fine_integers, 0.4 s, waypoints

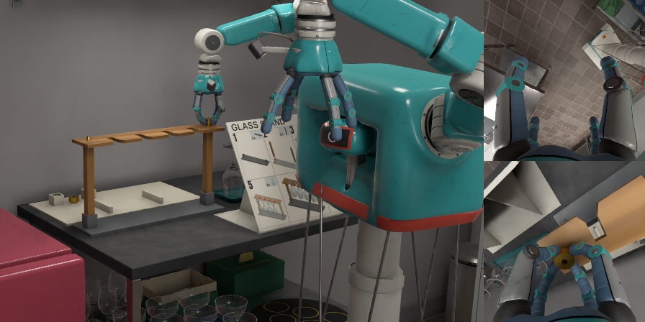R 176 -576 253, 0 1 -100, 44 -90 -1, 25, tips 0 -19 123, 19 0 122, 0 20 123, -19 0 122. L 436 398 436, 0 0 -100, 0 -100 0, 126, tips 0 73 123, 73 0 123, 0 -73 123, -73 0 123. Base. Camera 1047 1418 656, -43 -87 -23, -90 43 3
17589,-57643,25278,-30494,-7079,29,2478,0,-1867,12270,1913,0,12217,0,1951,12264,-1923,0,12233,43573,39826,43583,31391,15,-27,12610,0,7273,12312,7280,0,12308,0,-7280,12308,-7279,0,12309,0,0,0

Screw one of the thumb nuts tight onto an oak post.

17546,-57693,25345,-30292,7849,69,1046,0,-1346,12054,1207,0,11916,0,1147,11946,-1206,0,11932,43545,39820,43617,31413,11,-25,12610,0,7273,12311,7281,0,12308,0,-7280,12308,-7280,0,12308,-17,0,-4
